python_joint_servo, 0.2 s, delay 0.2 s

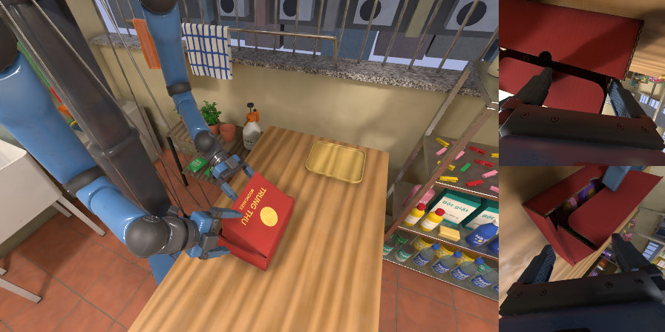R joints 13 -13 117 44 -85 4, 437 -142 1026, 41 61 -68, 6 72 69, 94. L joints -40 -27 112 -40 -27 51, 411 25 997, 85 -33 -41, 31 94 -10, 94. Torso joints 831. Base. Camera 630 -379 1574, -32 63 -71, 91 41 -5
right.servo_j([0.232, -0.221, 2.047, 0.765, -1.489, 0.066])
right.gripper.move(0.094)
left.servo_j([-0.692, -0.463, 1.951, -0.700, -0.464, 0.896])
left.gripper.move(0.094)
torso.move(0.831)
base.move(0.000, 0.000, 0.000)

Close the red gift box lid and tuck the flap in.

right.servo_j([0.189, -0.274, 2.073, 0.667, -1.428, 0.089])
left.servo_j([-0.682, -0.461, 1.945, -0.644, -0.467, 0.861])
